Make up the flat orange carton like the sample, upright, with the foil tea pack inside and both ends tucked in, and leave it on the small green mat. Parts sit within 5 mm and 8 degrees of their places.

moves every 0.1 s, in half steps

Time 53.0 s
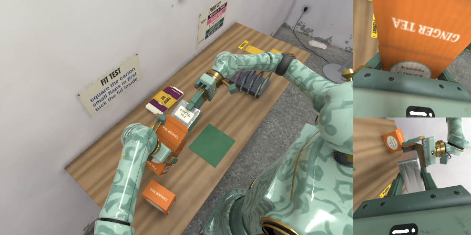C557 R513643354440538429475407472043e614641413 L490665328522594527576500435103e475613241

B479458499
B478456500
B478454500
B478455500
B479458500
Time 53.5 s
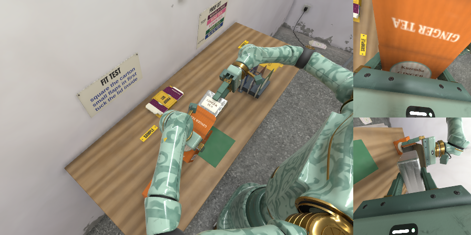C557 R538643365440538430475407472043e638641423 L515665339522594527576501435103e499613251

B481462500
B484467499
B487473499
B491481500
B494489500
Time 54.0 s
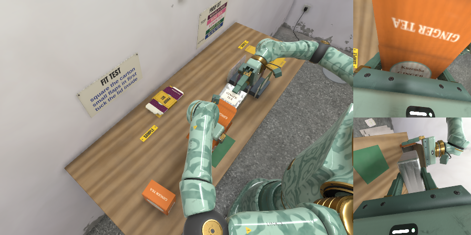C557 R554643372440537430475407472043e655641431 L531665346522594526576501435103e515613259

hold
hold
hold
hold
hold
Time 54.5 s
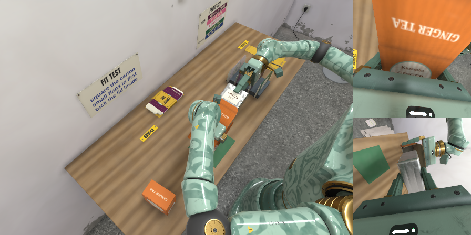C557 R555643373440538430475407472043e656641431 L532665346522594527576500435103e516613259

hold
hold
R495500489498498502500
R489504476497496503500
R476516466497496503500
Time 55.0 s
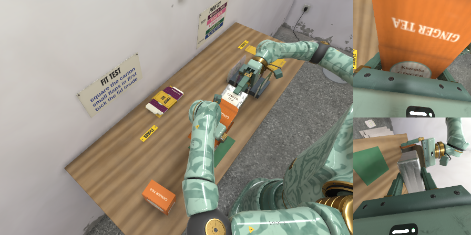C557 R554644370440536428477407472043e655642430 L533665346522594527576501435103e516613259

R466526458
R466530458
R468528458502502500500
R466526458507502494500
R467520460512500489500
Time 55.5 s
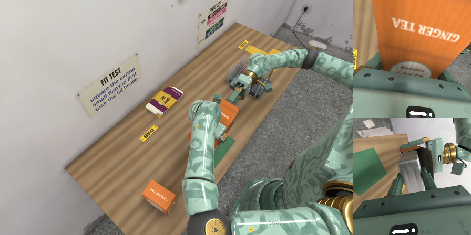C557 R545652359441538429476407471043e643645426 L533665346522594526576501435103e516613259

R472514467512500489500
R483510477509500494500
R494504489
R500500498
hold
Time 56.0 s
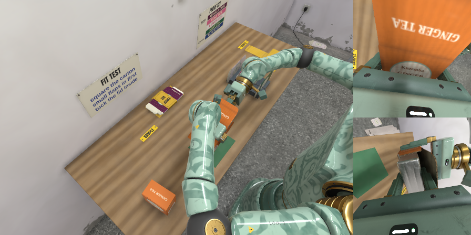C557 R541654354444546431471411465043e636641423 L533665346522594527576501435103e516613259

hold
R502498500500500500510
hold
hold
hold
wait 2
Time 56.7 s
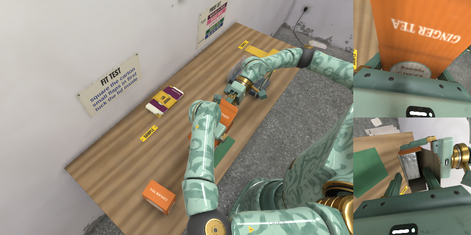C557 R541654354444546431471411465053e636641424 L532665346522594527576500435103e516613259

R502498502
R516490515
R529482530502500498500 L502500500
R527486529504502491500 L507506505507500494500
R516500515504506481500 L513514512516498488500
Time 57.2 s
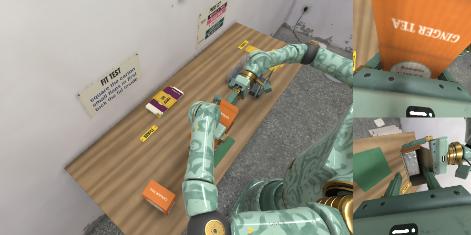C557 R546652359445549433466413464053e641639426 L534666347525592530576501435103e516614258

R510510510500518461500 L516526517524498480500
R511512512495530442500 L521536520533498474500
R511514514494540434500 L523538522537496472500
R510514508494546434503 L521538522539496471500
R505514505495552438500 L519540520539496471500
